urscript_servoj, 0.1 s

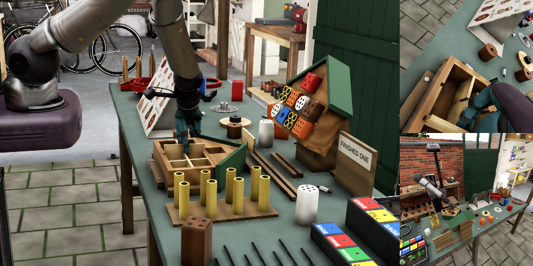R joints 32 56 49 115 -39 18 -49, 435 131 76, 4 -16 -99, 13 98 -16, 4, tips 9 25 126, 21 41 120, 7 48 121, -9 40 58, -21 38 54. Torso joints 784. Base. Camera 158 -1193 561, 23 92 -31, 97 -23 2
servoj([0.5608, 0.9785, 0.8527, 2.0076, -0.6749, 0.3117, -0.8535])
rq_move(244)
set_thumb([0.009, 0.025, 0.126])
set_index([0.021, 0.041, 0.120])
set_middle([0.007, 0.048, 0.121])
set_ring([-0.009, 0.040, 0.058])
set_little([-0.021, 0.038, 0.054])
set_torso([0.784])
set_base([0.000, 0.000, 0.0000])

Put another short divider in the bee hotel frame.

servoj([0.5709, 0.9860, 0.8527, 2.0087, -0.6774, 0.3112, -0.8621])
rq_move(253)
set_thumb([0.010, 0.030, 0.125])
set_index([0.021, 0.043, 0.122])
set_ring([-0.010, 0.040, 0.059])
set_little([-0.020, 0.038, 0.054])
set_base([0.000, 0.000, -0.0001])
